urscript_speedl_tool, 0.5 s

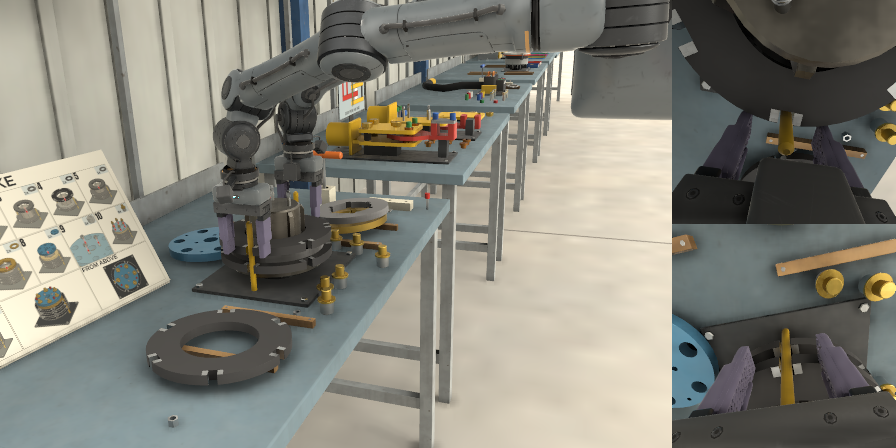R -95 424 1364, -2 100 -5, 93 0 -36, 64. L -182 420 1133, 0 100 2, 94 0 -35, 64. Base. Camera 523, -1 32 95, 100 3 0

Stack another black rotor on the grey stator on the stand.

speedl(in_tool([0.016, 0.000, 0.003, 0.00, 0.00, 0.00]), a=5) # right
rq_move(81) # right
speedl(in_tool([-0.014, -0.001, 0.005, 0.00, 0.00, 0.00]), a=5) # left
rq_move(81) # left
set_base([0.000, 0.000, 0.000])
